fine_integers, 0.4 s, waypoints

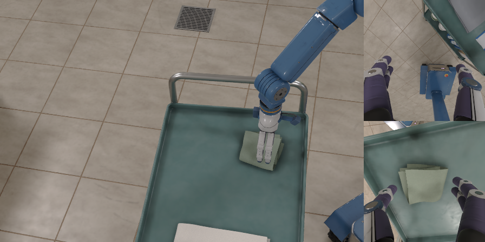R 585 -277 871, 0 -2 -100, 74 67 -1, 114, tips 0 -66 145, 12 65 147, -12 65 147. L 658 225 826, 0 0 -100, 0 -100 0, 126, tips 0 75 145, 12 -74 147, -12 -74 147. Camera 1274 558 2261, -29 -57 -77, -85 52 -7
58474,-27720,87139,12658,28729,-255,11392,0,-6620,14531,1151,6460,14678,-1151,6504,14670,65843,22505,82578,31415,0,-58,12610,0,7515,14544,1152,-7409,14653,-1151,-7409,14653

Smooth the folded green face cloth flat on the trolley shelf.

58172,-26757,86429,13556,28342,-406,11384,0,-6612,14504,1151,6498,14668,-1152,6499,14614,65842,22565,82556,31414,1,-31,12610,0,7515,14544,1151,-7409,14652,-1152,-7409,14653
